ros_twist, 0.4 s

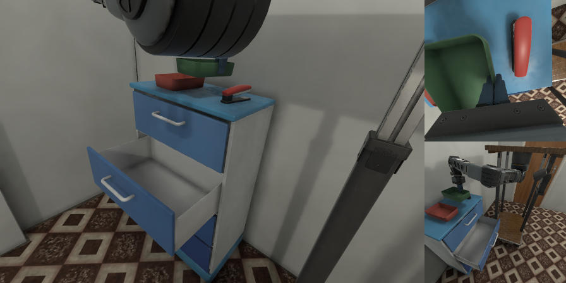R 581 -448 1025, 9 -1 -100, -99 12 -9, 7. Camera 150 164 1102, 51 -73 -45, -79 -61 9

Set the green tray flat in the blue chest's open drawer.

twist: {linear: {x: 0.054, y: 0.167, z: 0.001}, angular: {x: -0.01, y: 0.01, z: -0.70}}
gripper: {position: 0.000}
